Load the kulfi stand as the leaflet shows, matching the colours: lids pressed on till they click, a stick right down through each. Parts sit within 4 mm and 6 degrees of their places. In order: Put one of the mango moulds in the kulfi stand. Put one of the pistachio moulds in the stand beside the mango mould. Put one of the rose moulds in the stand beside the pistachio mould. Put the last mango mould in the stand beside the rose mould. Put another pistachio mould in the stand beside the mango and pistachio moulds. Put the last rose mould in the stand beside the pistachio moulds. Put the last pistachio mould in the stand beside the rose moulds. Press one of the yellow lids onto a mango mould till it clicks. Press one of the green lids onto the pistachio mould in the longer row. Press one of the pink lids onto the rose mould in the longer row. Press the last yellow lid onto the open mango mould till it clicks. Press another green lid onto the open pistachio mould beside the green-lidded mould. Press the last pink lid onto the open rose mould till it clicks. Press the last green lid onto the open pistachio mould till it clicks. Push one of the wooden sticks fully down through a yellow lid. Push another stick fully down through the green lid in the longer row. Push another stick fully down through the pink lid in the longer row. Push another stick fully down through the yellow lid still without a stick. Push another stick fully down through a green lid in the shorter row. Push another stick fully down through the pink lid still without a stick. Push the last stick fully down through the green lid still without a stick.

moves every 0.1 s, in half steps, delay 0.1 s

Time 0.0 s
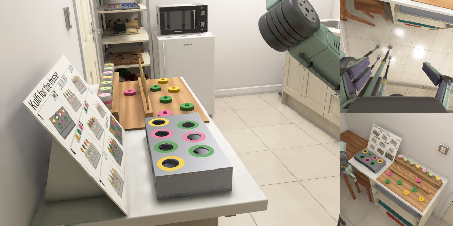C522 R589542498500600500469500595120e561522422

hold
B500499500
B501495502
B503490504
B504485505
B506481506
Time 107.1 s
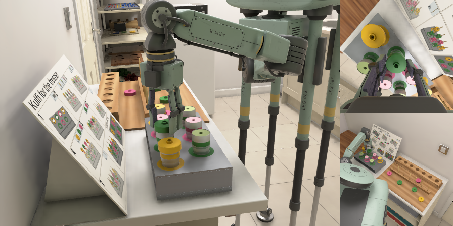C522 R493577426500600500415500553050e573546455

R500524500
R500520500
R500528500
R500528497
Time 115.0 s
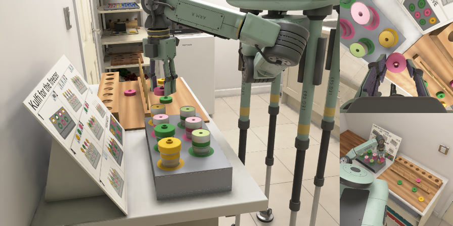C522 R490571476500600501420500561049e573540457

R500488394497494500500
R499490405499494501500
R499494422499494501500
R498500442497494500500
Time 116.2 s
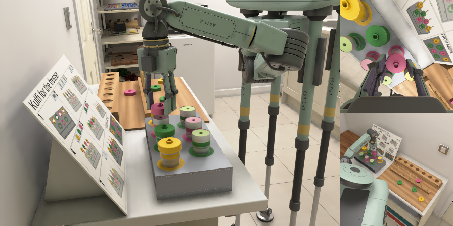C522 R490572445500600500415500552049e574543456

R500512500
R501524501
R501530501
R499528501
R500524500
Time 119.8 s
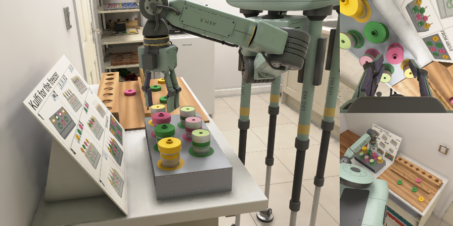C522 R490571449500600500415500552063e575542456

R516498597
R517504607
R517506607e512482508
R517510610
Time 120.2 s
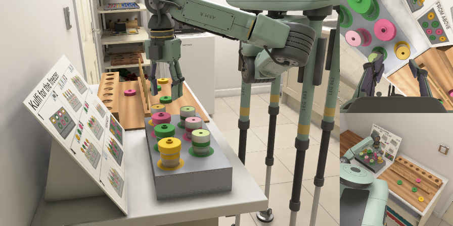C522 R494570468500600499415500552063e578540457

R516510608
R515512607
R514512609
R513512611
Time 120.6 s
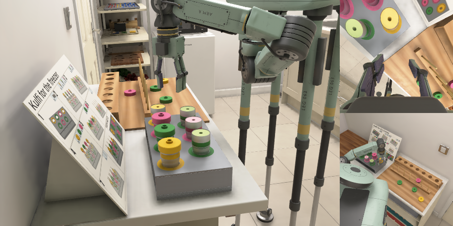C522 R497572491500600499415501552063e578536459

R510512611e453502503
R506514612e440502504
R503514609e429504509
R500512609501500501500e416508513
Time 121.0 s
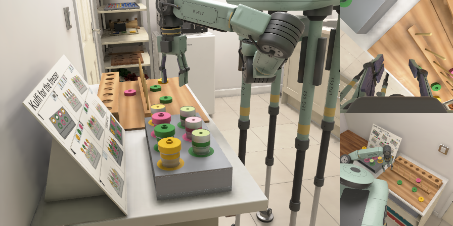C522 R500575515500600499415501552063e569534461

R498512609e402518518
R495514612e400506530
R493514610e397506542
R490512610e398502552
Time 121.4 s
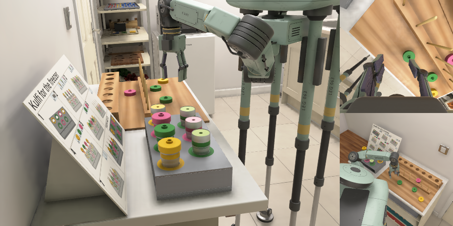C522 R499578538500600499415500552063e549535465

R488512610e395510560
R483512608e400508569
R482512607e401518576
R481512608e414508583
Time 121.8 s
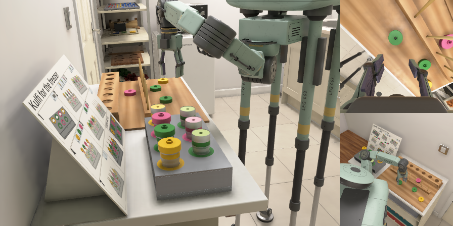C522 R497581562500600499415500552063e527536478

R478514608e426502588
R476512607e426516594
R478512608e431520597
R478514603
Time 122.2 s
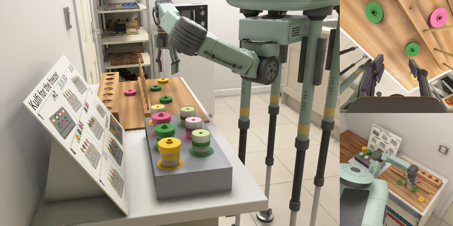C522 R493583585500600499415501552063e509538498

R478514603
R480514590
R483514573
R487512550
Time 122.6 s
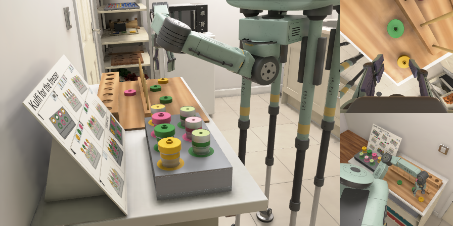C522 R489586606500600499415501552063e500538518

R490512534
R494518517
R497526506
R500522500
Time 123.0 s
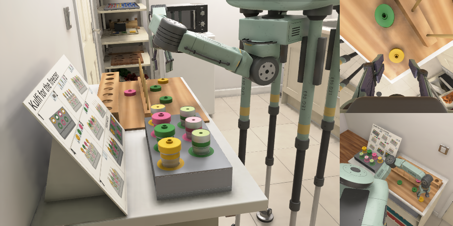C522 R487589614500600500415500552063e498540525

R500512497
R500504500
R500502500
hold
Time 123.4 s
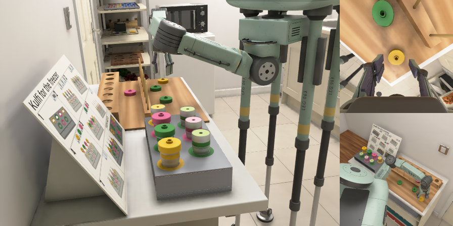C522 R487592614500600500415500552063e498541524

hold
R500512500
R500526500
R500536500
